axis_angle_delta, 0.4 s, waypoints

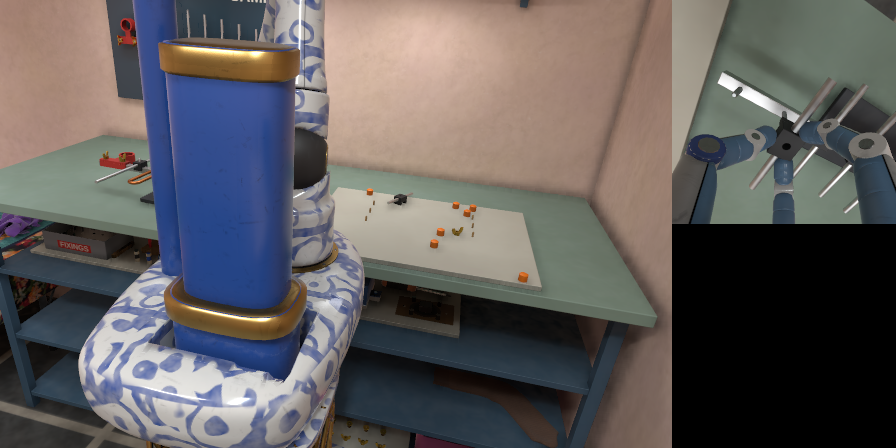R 407 180 137, -2 2 -100, 5 100 2, 25, tips 0 -16 146, 20 12 146, -19 11 147. Base. Camera -657 -236 500, 89 20 -41, 24 -97 6

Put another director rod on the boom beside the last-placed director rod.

position: -0.3 -0.3 -1.0; rotation: 0.59 0.10 0.80 1.8; gripper: 0.9; thumb: 0.0 0.7 -0.3; index: -1.2 -0.5 -0.5; middle: 1.3 -0.6 -0.5
base: 0.0 0.0 0.0
